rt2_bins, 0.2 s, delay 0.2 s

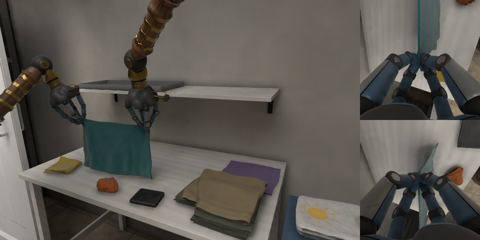R 642 -240 274, 30 14 -94, -76 63 -15, 4, tips 0 -13 180, 10 2 181, 0 11 183, -11 -4 181. L 604 118 273, 35 -21 -91, -65 -75 -8, 2, tips 0 10 180, 12 -4 180, 1 -12 180, -11 3 182. Base. Camera -153 -836 545, 85 46 -25, 47 -88 -3

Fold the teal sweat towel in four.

0 128 128 128 128 128 128 255 128 128 128 128 128 128 128 128 128 128 128 128 128 128 128 128 128 128 255 128 128 128 128 128 128 128 128 128 128 128 128 128 128 128
